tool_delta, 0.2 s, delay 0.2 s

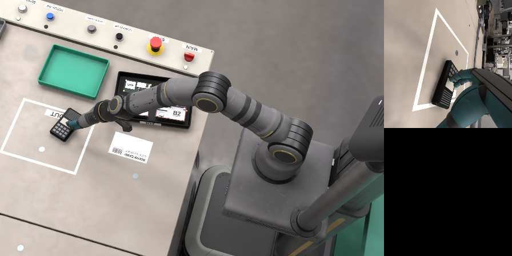R -166 1667 748, -16 83 53, -88 12 -46, 81, tips 13 -15 101, 20 95 101, 3 95 103. Camera 1708, 9 91 40, 99 -10 0

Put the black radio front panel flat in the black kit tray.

R485526487480499479500t500493497i498506496m500507495
